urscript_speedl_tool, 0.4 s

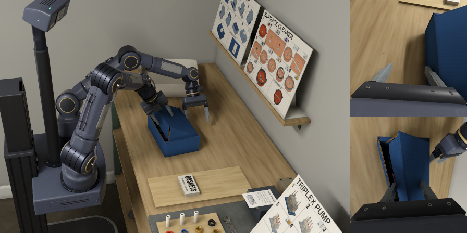R -10 1121 1717, 46 87 16, 83 -48 28, 62. L 150 1196 1806, 19 82 -54, -94 0 -33, 90. Base. Camera 2102, 2 54 84, 100 -4 0

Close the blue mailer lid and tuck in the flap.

speedl(in_tool([-0.002, -0.068, -0.034, 0.65, 0.00, -0.01]), a=5) # right
rq_move(55) # right
speedl(in_tool([0.000, 0.000, 0.000, 0.00, 0.00, 0.00]), a=5) # left
rq_move(46) # left
set_base([0.000, 0.000, 0.000])
